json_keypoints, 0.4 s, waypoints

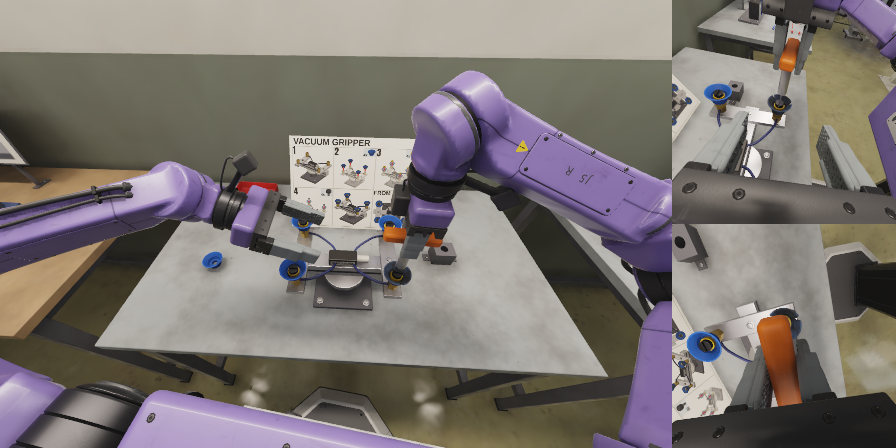R 385 -77 286, 0 0 -100, -100 -1 0, 28. L 365 89 301, 9 -91 -40, -99 -10 0, 74. Base. Head 9 48. Camera 128 13 600, 67 11 -74, 16 -99 0
{"right": {"points": [385.0, -76.2, 406.5, 408.6, -76.3, 286.4, 360.7, -77.0, 286.5]}, "left": {"points": [353.9, 198.1, 349.2, 318.5, 84.0, 300.8, 412.0, 93.8, 300.6]}, "base": [0.0, 0.0, 0.000], "head": [0.157, 0.832]}

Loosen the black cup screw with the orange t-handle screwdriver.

{"right": {"points": [385.5, -76.4, 397.2, 394.6, -76.3, 277.1, 374.4, -75.7, 277.3]}, "left": {"points": [354.0, 198.0, 349.6, 318.7, 83.9, 301.3, 412.2, 93.7, 301.1]}}
